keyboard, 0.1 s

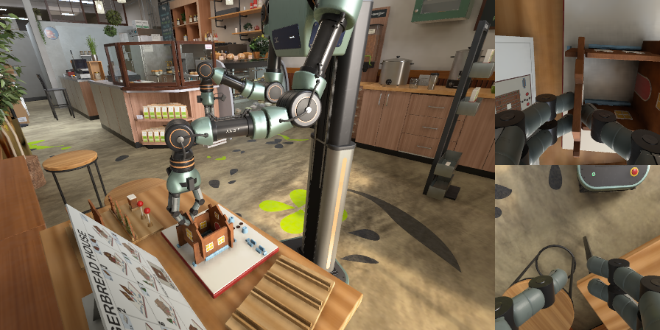R -180 286 1085, 0 100 0, 26 0 -97, 17, tips 0 -18 146, 12 17 147, -12 17 147. L -174 404 541, -3 100 -5, 76 6 65, 0, tips 0 9 145, 12 -8 146, -12 -8 147. Base. Camera 546, -1 42 91, 100 2 0

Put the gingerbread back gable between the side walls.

L> f5 x1
